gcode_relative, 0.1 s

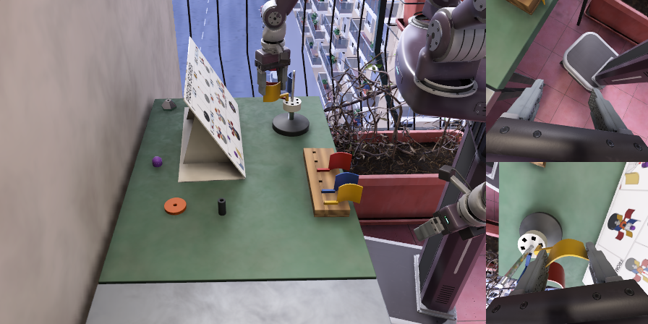R 491 -38 164, -1 1 -100, 74 67 0, 59. L 28 376 83, 28 -40 -87, -82 -57 0, 74. Base. Camera 261 1124 781, 21 -76 -61, -97 -26 -1

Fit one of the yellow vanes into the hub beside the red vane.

T1 G91 G1 X-0.1 Y0.0 Z-3.2 A0.1 B0.0 C0.0 S55.4
